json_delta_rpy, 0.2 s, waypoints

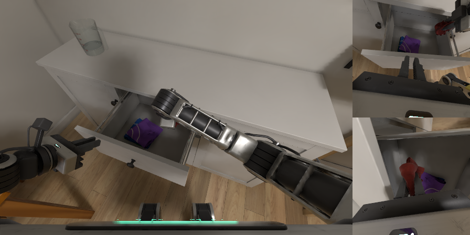R 460 15 765, 41 -7 -91, -90 14 -42, 15. L 320 265 827, 65 -36 -67, -49 -87 0, 12. Base. Head 0 54. Camera 113 0 1251, 58 0 -81, 0 -100 0

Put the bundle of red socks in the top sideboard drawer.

{"right": {"position": {"x": 1.9, "y": 1.0, "z": -21.1}, "rotation": {"roll": 0.1, "pitch": -0.6, "yaw": 0.0}, "grip": 0.10}, "left": {"position": {"x": 0.0, "y": -0.1, "z": 0.1}}}
